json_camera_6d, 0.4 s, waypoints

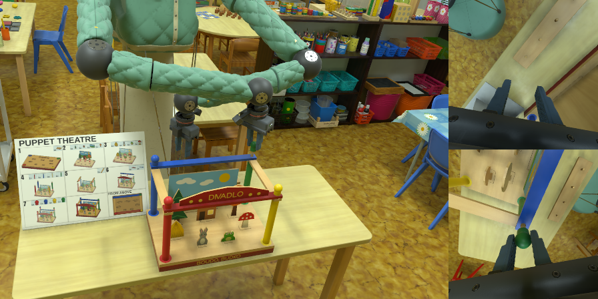R 104 -18 1407, -3 79 61, -78 -40 49, 26. L -156 4 1525, -11 84 53, 71 44 -55, 43. Camera 1006, 11 -84 -53
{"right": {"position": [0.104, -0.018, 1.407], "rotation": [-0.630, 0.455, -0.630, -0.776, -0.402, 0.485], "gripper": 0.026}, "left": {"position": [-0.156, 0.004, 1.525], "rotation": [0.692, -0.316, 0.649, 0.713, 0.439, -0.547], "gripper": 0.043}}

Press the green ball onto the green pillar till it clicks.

{"right": {"position": [0.103, -0.016, 1.408], "rotation": [-0.630, 0.454, -0.630, -0.776, -0.403, 0.485], "gripper": 0.000}, "left": {"position": [-0.156, 0.004, 1.525], "rotation": [0.692, -0.317, 0.648, 0.713, 0.438, -0.547], "gripper": 0.043}}
